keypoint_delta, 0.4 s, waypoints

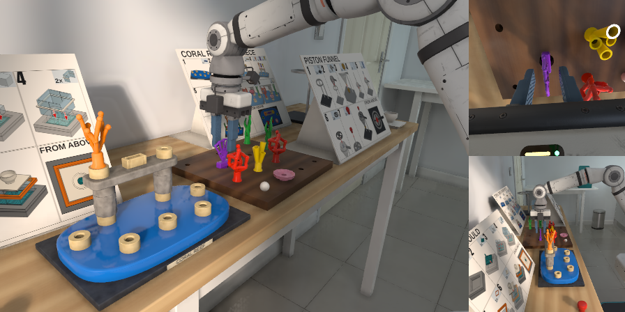R -16 236 733, -1 100 0, 78 1 -63, 34. Base. Camera 1161, 1 34 94, 100 -4 0

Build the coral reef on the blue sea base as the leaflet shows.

R500539500500500500500500500 B500500500
